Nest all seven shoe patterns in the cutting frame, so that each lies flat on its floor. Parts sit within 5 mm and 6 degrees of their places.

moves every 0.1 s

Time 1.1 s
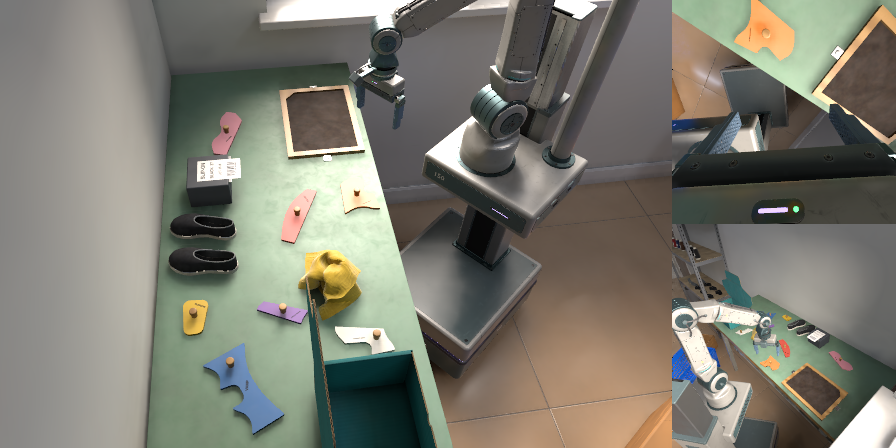C550 R529733537499600499427500569110e607633543

hold
B505500506
B516500521
B531501541
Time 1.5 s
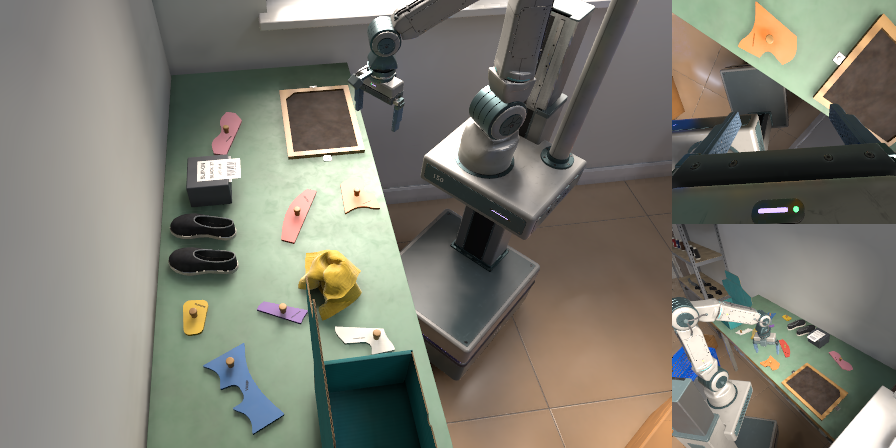C550 R527733532499600499425500566110e605633541

B542502557
R499500498 B545503560
R500500499 B540502552
B528501535
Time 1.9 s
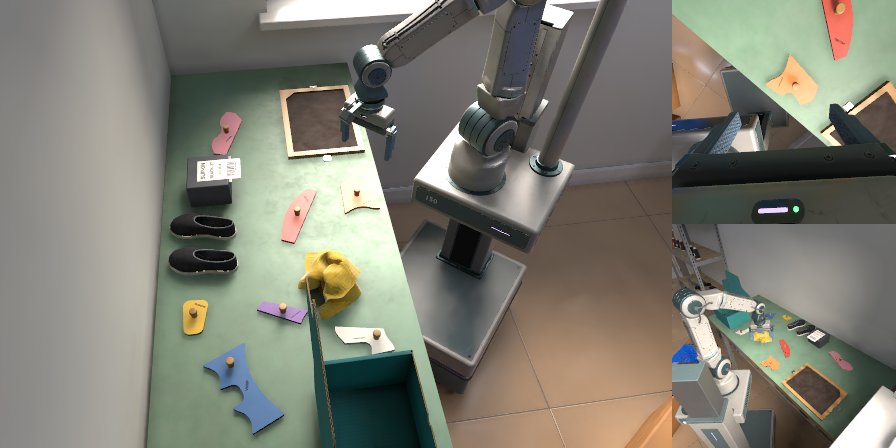C550 R520733504499600500416500553110e596633526

hold
B502500495
B500500481
B503500469
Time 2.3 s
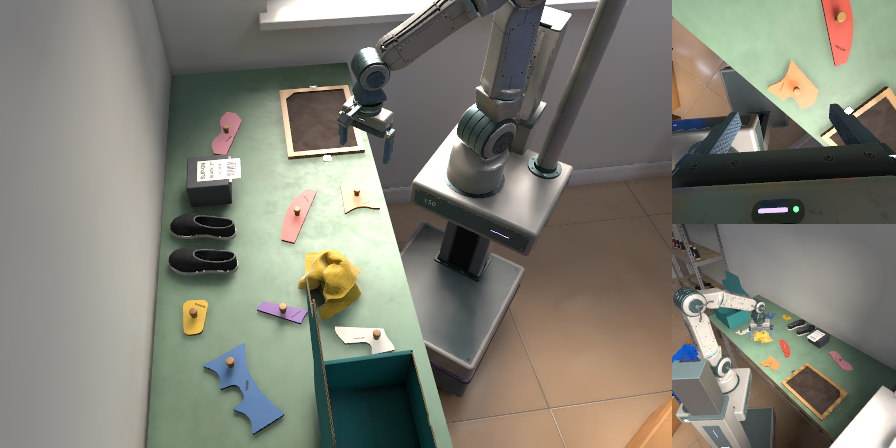C550 R519733504499600499416500555110e594633523

R499500500 B506500458
B508500448
B509500440
B510500432
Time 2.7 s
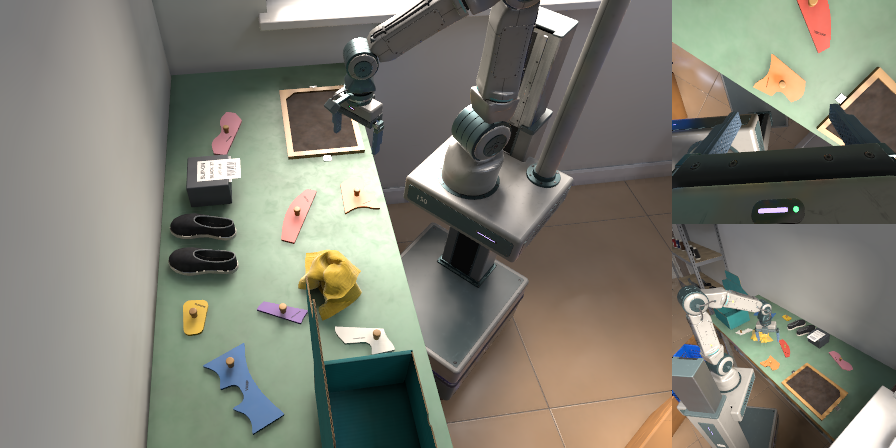C550 R514733515499600500425500566110e592633522

B511500425
B511499419
B512499416
R500500501 B512499414
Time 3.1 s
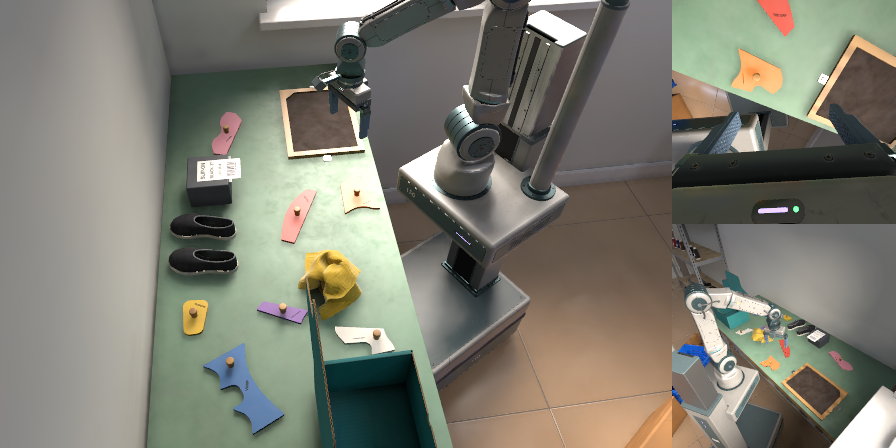C550 R509733531499600500442500582110e587633521

B512499414
B512499415
B512499418
B511499424
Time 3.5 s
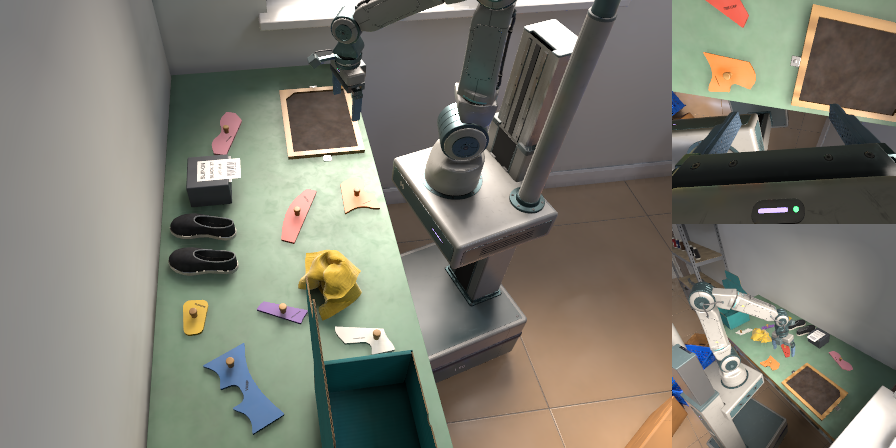C550 R509733550499600500463500593110e582633522

B510499430
B508500439
B507500448
B506500459
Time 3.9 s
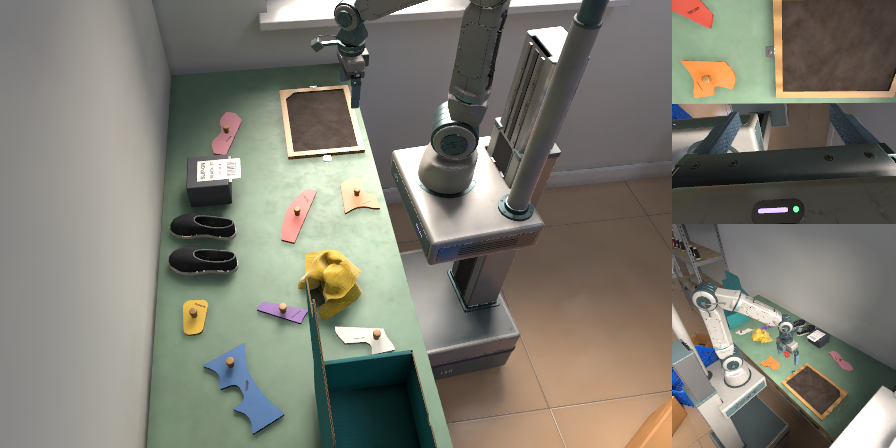C550 R511733563499600500479500598110e578633523

R500500499 B505500470
B503500482
B501500492
R500500500
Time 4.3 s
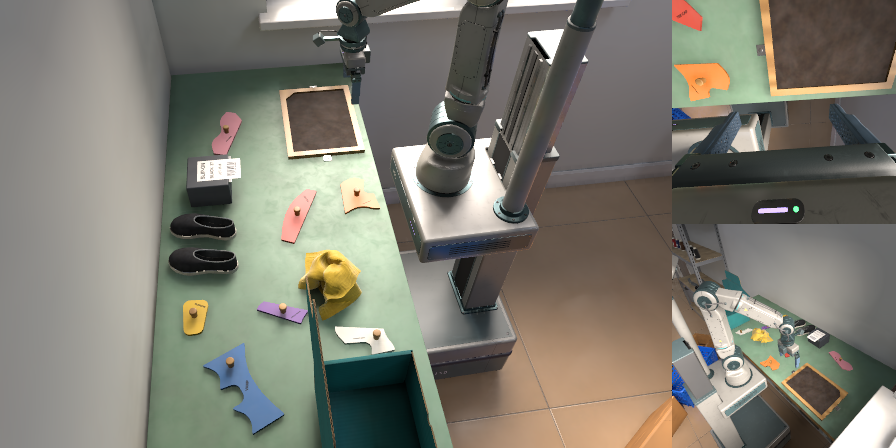C550 R512733566499600500483500599110e577633523

hold
hold
R488505502500503500460 B500500500
R474510503500506500460
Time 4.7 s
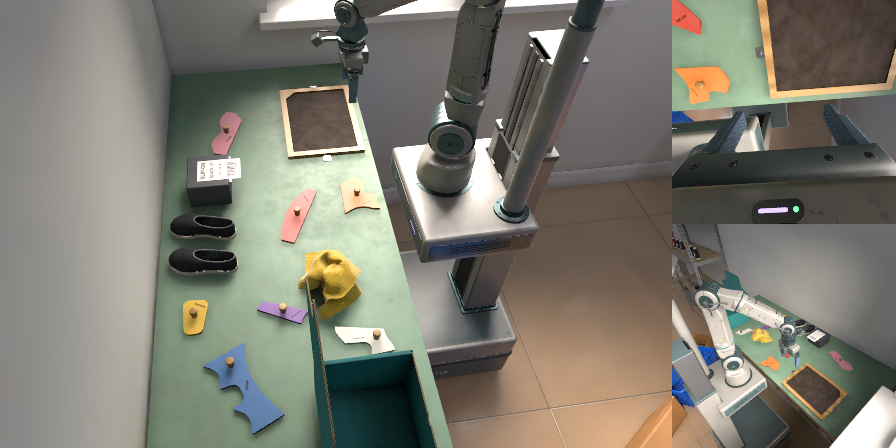C550 R509734566499600500486500599081e575633524

R458517505500510500460
R449520506500512500470
R445523507500514500500
R443523507500514500500
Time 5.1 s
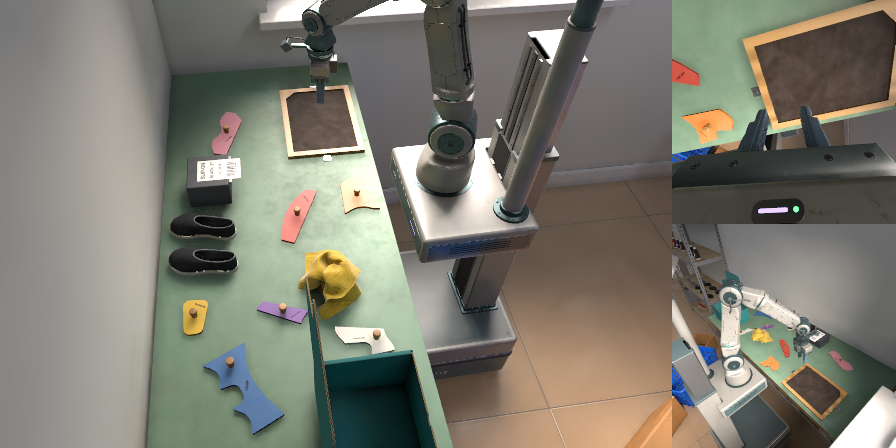C550 R489743569500600500503500600039e553635528

R443523507500514500500
R443523507501513500500
R443523507501514501500
R443523507500514501500
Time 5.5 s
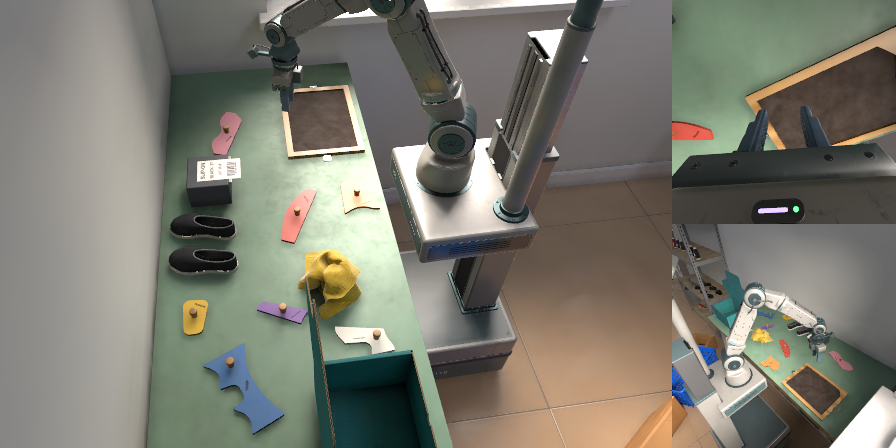C550 R465752571500600500523500597039e530644532

R443523508500514501500
R442523508500514500500
R442522507501514501500
R443522507501514501500
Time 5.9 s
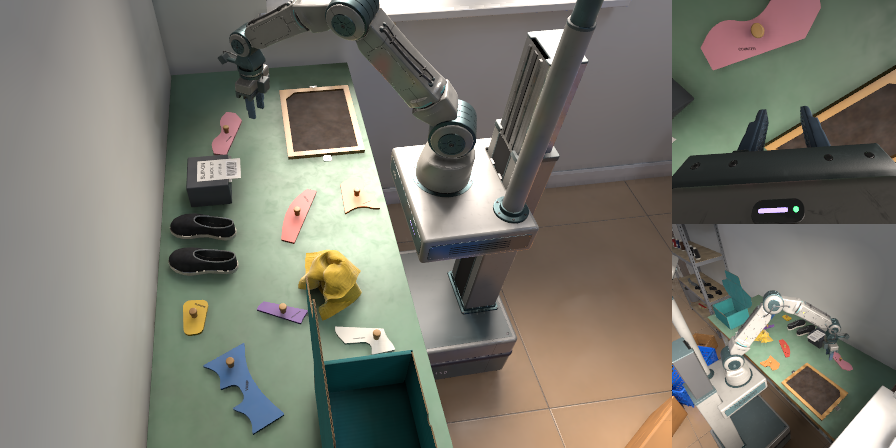C550 R442762574500600500541500591039e510659535

R444522507500513501500
R447521507500513500500
R457517506500511500500
R469512504500508501500
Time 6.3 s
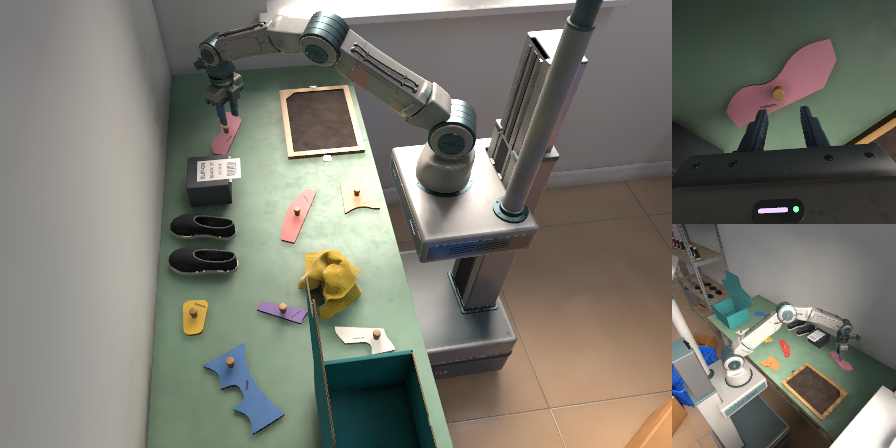C550 R422770576501600500556500583039e495678538

R483506503
hold
R499499500
hold
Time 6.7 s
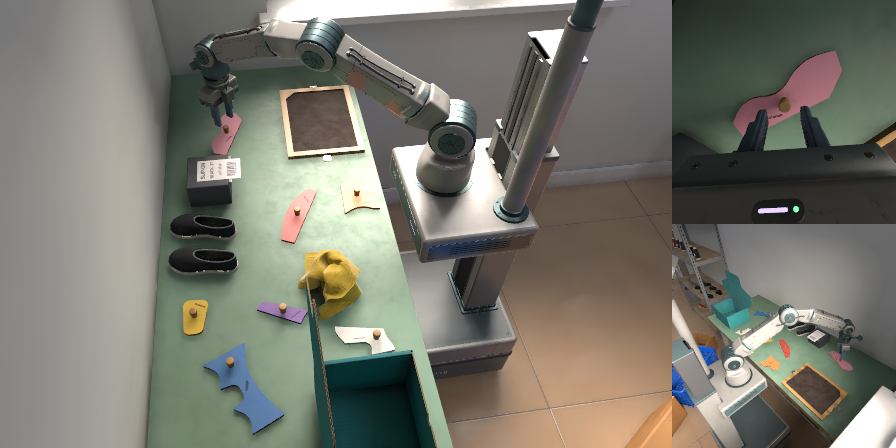C550 R419771577500600500557500582039e493683539

hold
hold
R501507500
R501515500501501500500
R501522500
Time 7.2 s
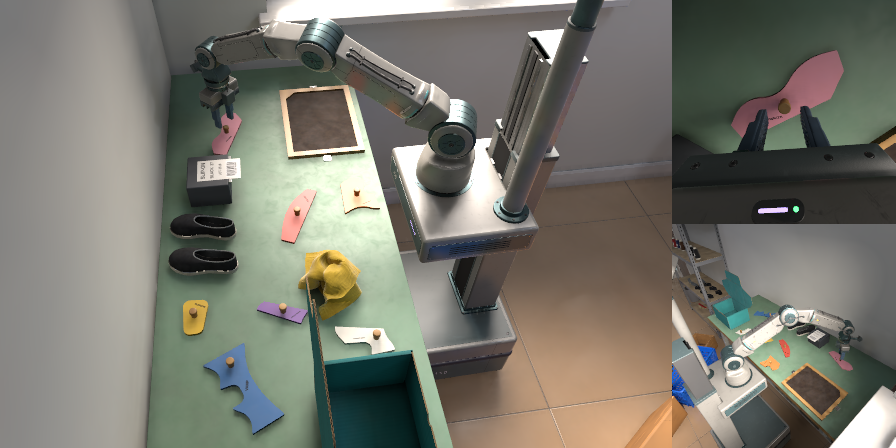C550 R420773577500600500558500582039e493683539

R500521500500500500500
R500517500
R500510501
hold
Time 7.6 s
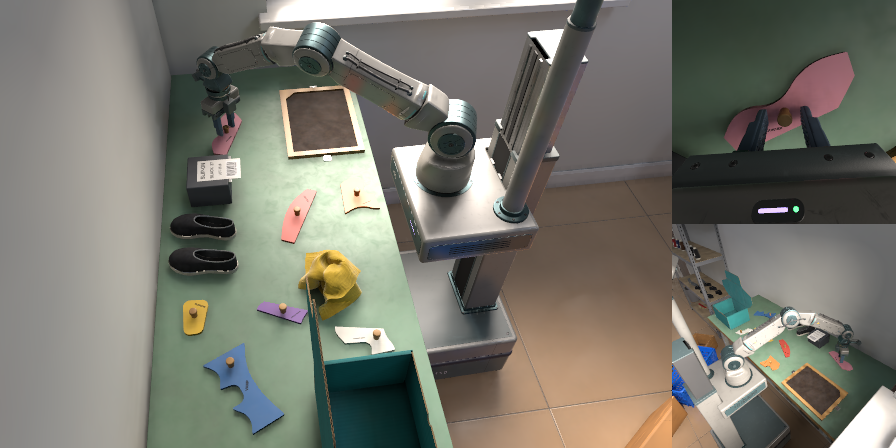C550 R420780577500600500558500582039e491687540

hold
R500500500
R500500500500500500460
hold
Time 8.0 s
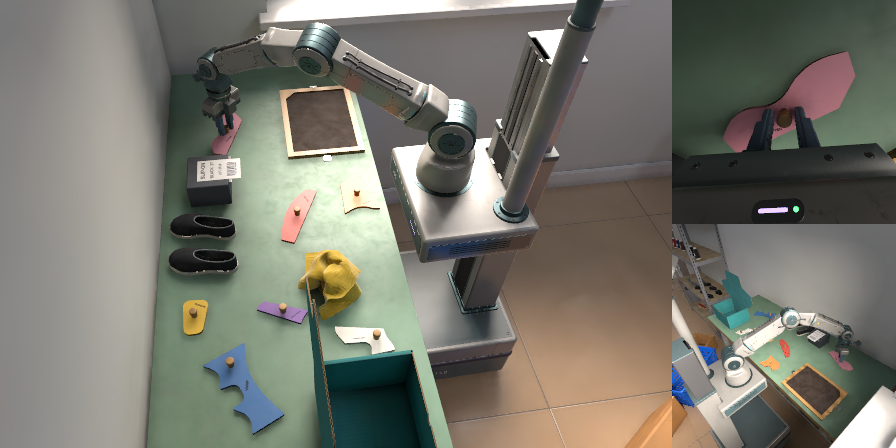C550 R420781577500600500558500582017e491687540

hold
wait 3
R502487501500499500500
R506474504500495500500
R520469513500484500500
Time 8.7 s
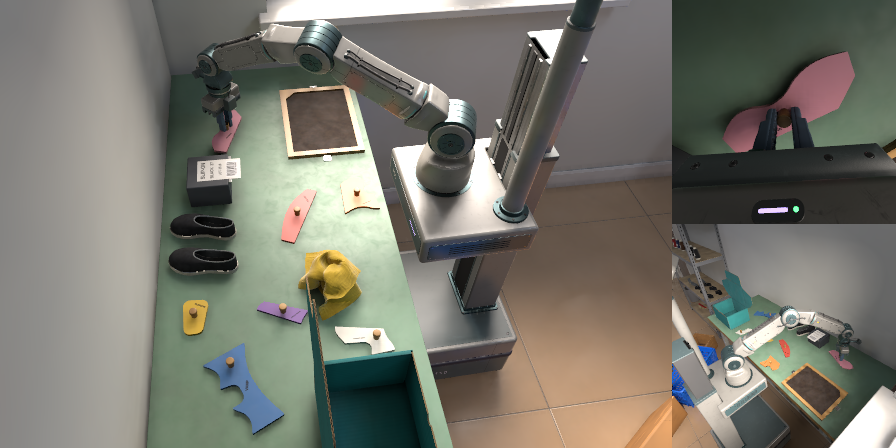C550 R421776578500600500555500583017e493684540

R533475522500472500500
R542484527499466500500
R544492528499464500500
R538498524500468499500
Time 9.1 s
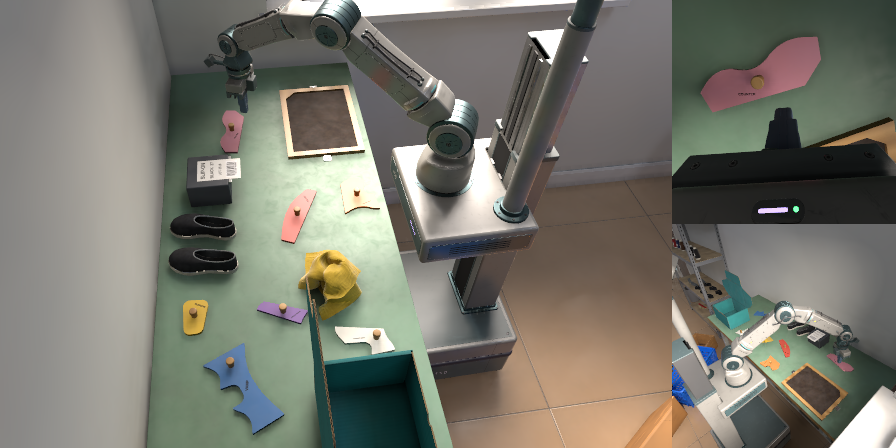C550 R436769588499600500515500599000e503671546

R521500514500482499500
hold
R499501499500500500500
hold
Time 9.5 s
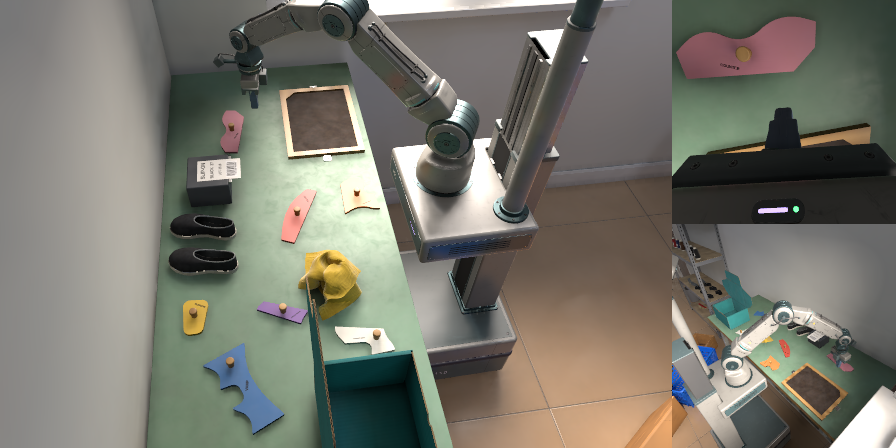C550 R441769591500600500499500600000e506668549

hold
R500500500500500500540
hold
hold
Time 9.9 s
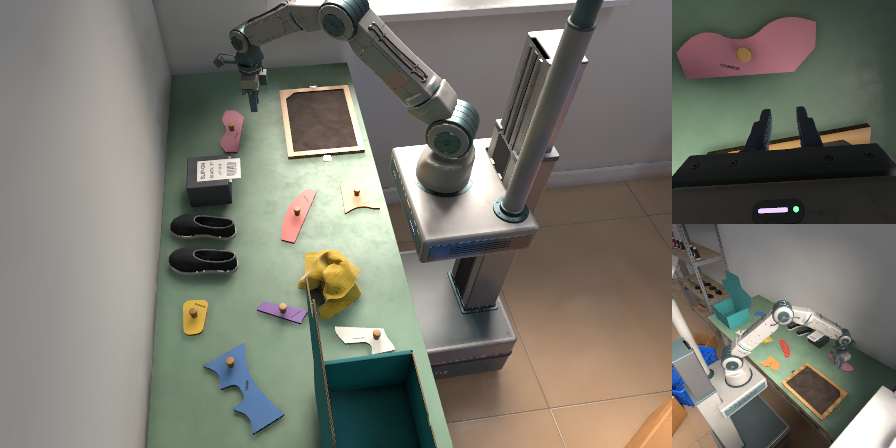C550 R441769591499600500499500600040e506668549

hold
R498500498500502500500
R488500492500509500500
R477501486500517500500
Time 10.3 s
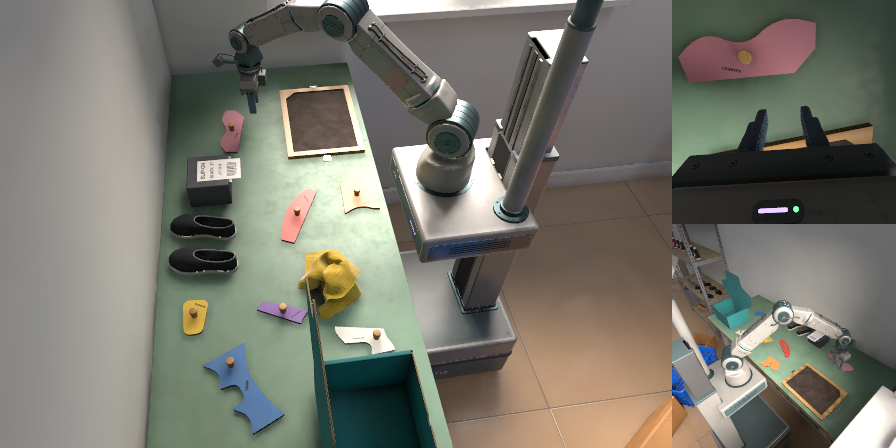C550 R439769590499600500504500600040e505669548

R469504480500523500500
R467507478500526500500
R470516480500524500500
R476524485500518500500
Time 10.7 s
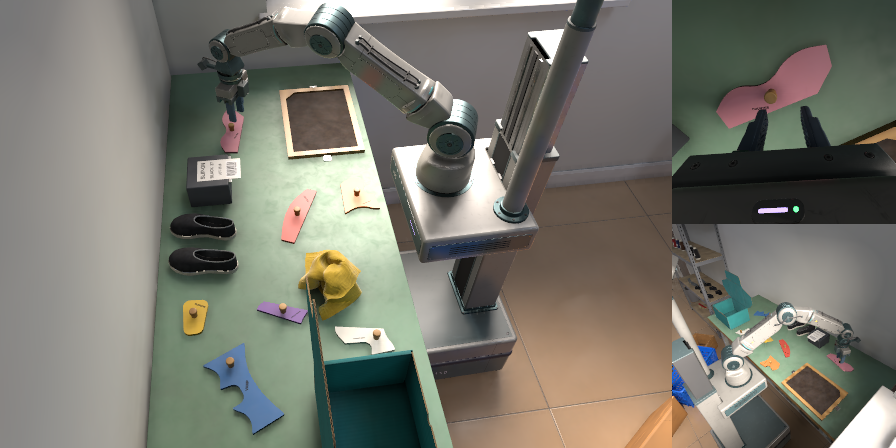C550 R427772582500600500537501593040e497678543

R487526492500510500500
R495522497500504501460
R500513500
hold
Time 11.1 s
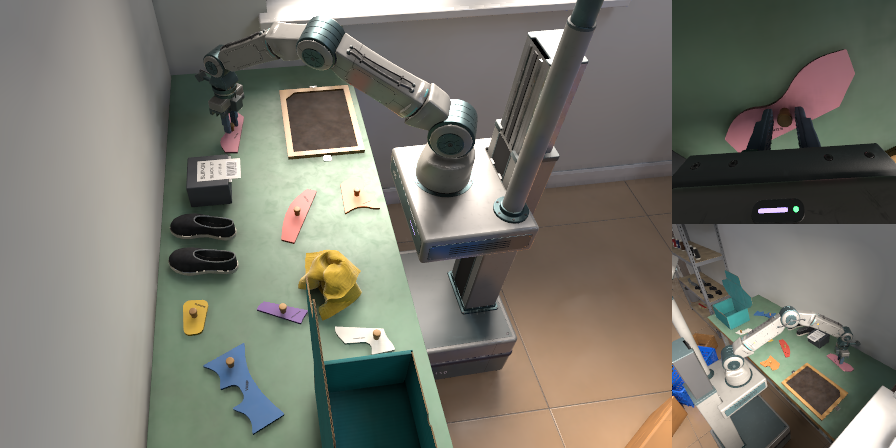C550 R423781580499600499545501589017e493684542

R500500500500499500500
hold
hold
R503486502500498500500
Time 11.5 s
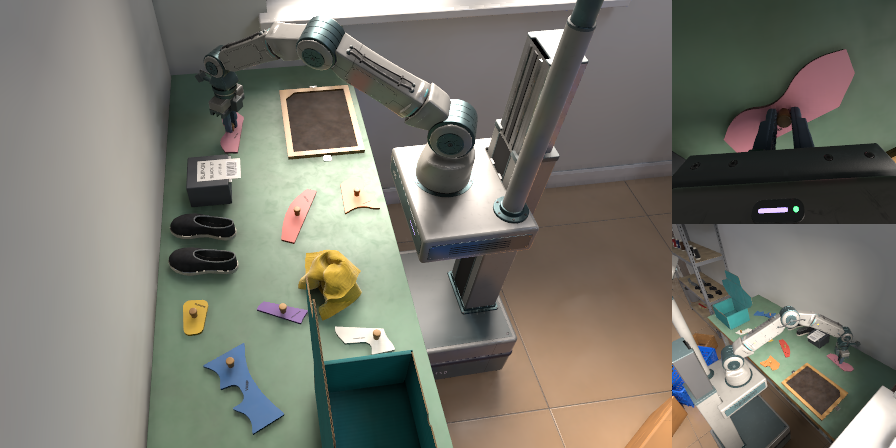C550 R423781580499600499545501590017e493684542

R508473505500494500500
R522468514500483500500
R537475523500471500500
R545485530500464500500
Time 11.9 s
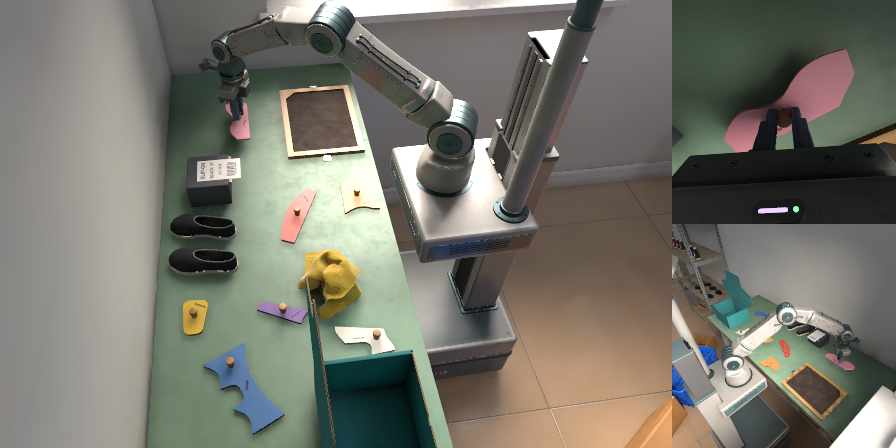C550 R431771585499600500523500597017e500674545

R547492531499463500500
R548498530499462499500
R548499530500462499500
R548500531500461500500
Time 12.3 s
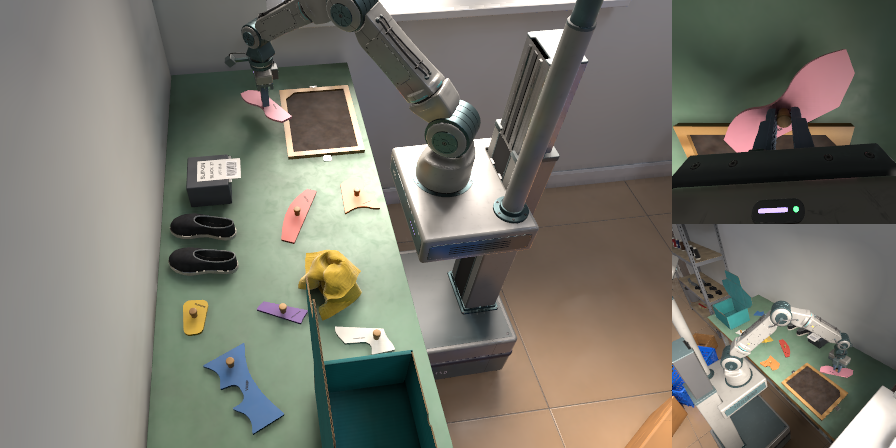C550 R451769597500600499471500596017e512664555

R547500531500461500500
R548500531499462500500
R548500530499462500500
R547502530499462500500
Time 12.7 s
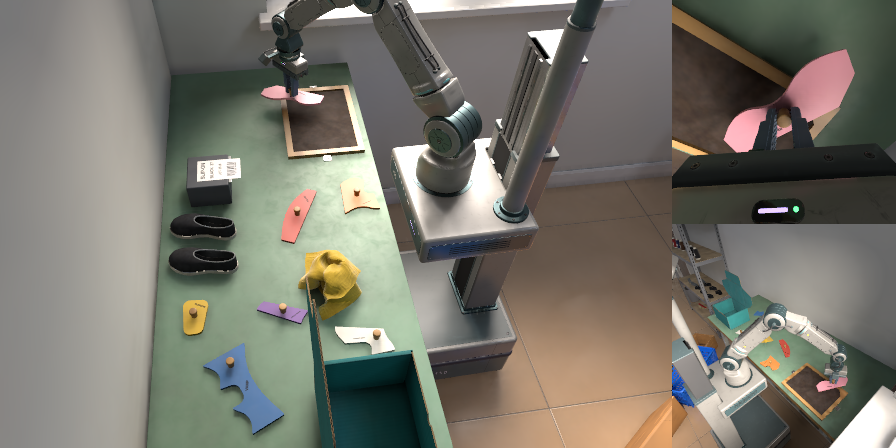C550 R470769610500600499426500567017e525659564

R544507528500464500500
R533513521500473500500
R521517513500483500500
R509513506500492500500
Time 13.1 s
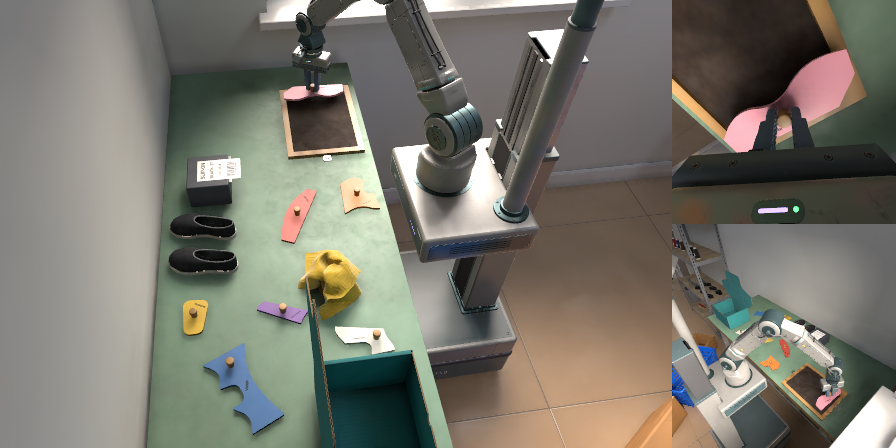C550 R484774619500600499406500533017e533660572

R503506502
hold
hold
R500503500
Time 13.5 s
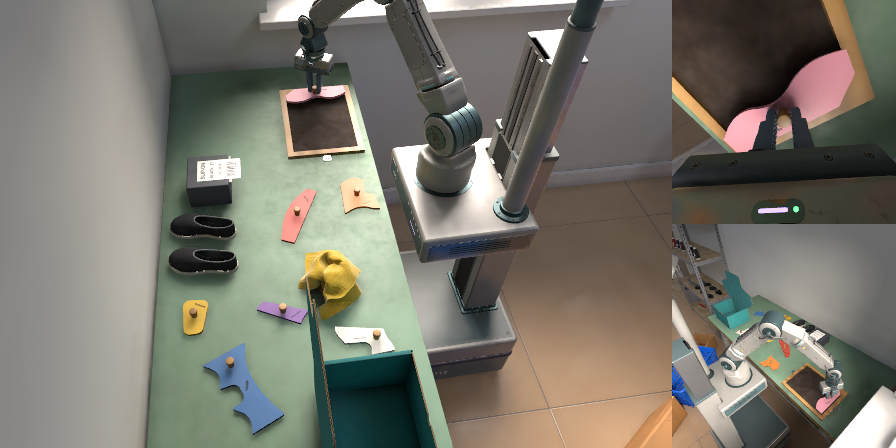C550 R485775620500600499405500531017e533660573

R500506500
R500508500
R500507501
R500506501
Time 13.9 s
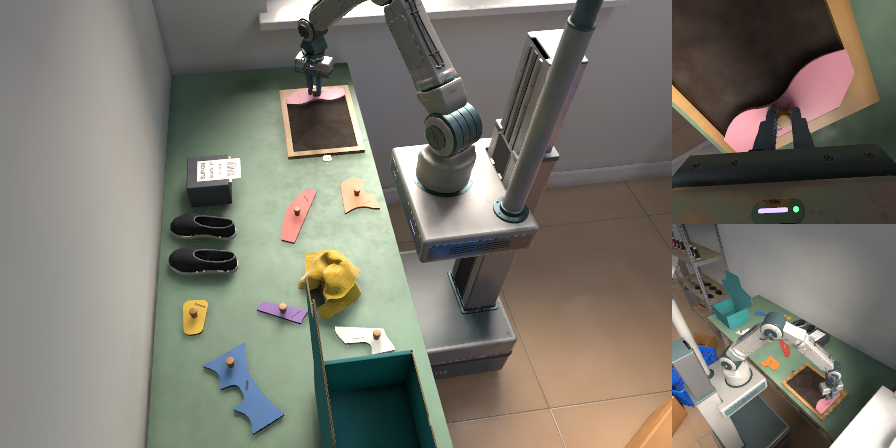C550 R485778620500600499405500531017e532662574

R500504501
R501503502
R501501503
hold
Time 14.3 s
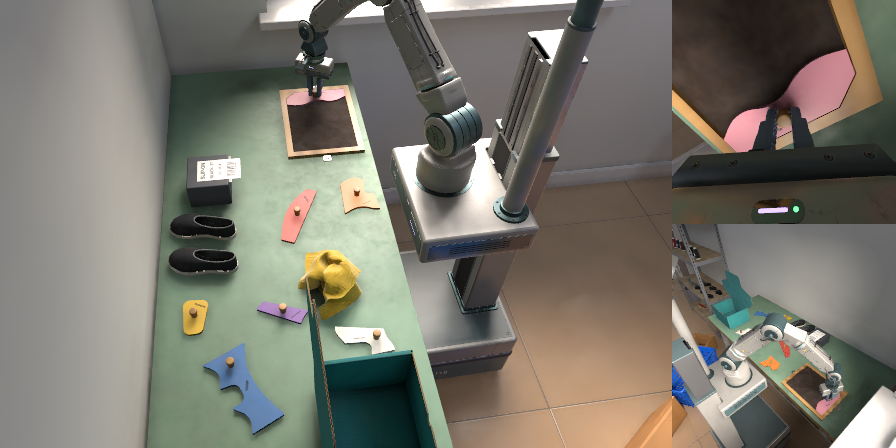C550 R485779621500600500405500531017e532662575

R501500501
hold
hold
R500501501501500500512
hold
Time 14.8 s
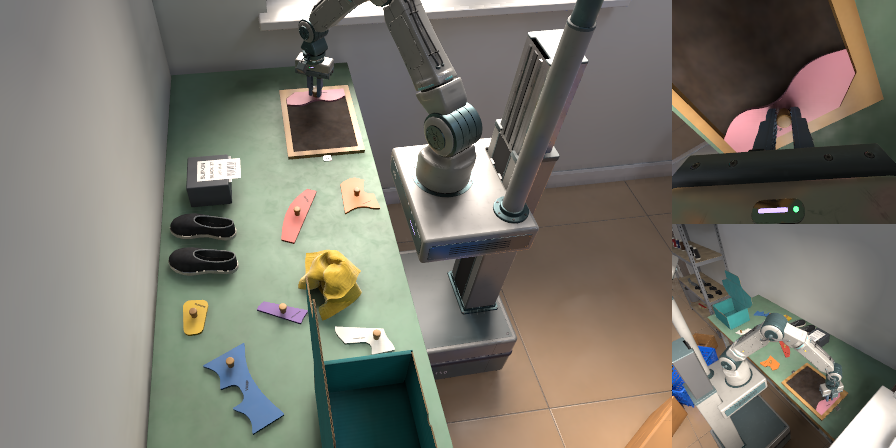C550 R485779621500600500405500531021e532662575

hold
hold
R500497499
R501486497
